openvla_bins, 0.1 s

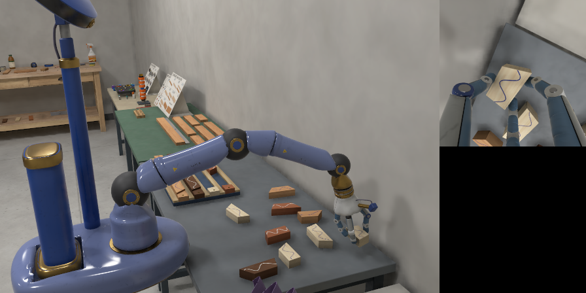R 437 283 1430, 29 90 33, -92 36 -15, 52, tips 0 -42 151, 25 16 150, -26 16 151. Base. Camera 807, -3 -95 -32

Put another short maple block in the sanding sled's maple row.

111 131 122 128 128 128 66 128 128 128 128 128 128 128 128 128 128 128 128
